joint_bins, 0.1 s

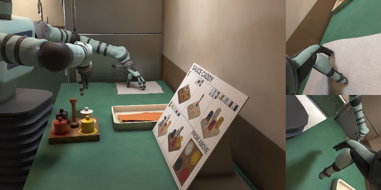R joints 89 35 -80 116 98 -54 12, 329 84 112, 0 1 -100, -19 98 1, 81, tips 13 -10 103, 18 87 105, 3 89 105. L joints 19 79 -23 78 117 -49 -26, 488 516 11, 2 0 -100, -91 41 -2, 81, tips 13 10 103, 18 -89 104, 3 -90 105. Torso joints 221. Base. Camera 733 -1150 483, -11 95 -29, 99 12 1

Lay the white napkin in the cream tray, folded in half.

128 128 128 128 128 128 128 255 128 128 128 128 128 128 128 128 128 127 128 128 129 128 129 128 255 128 128 128 128 128 128 128 128 128 128 128 128 128
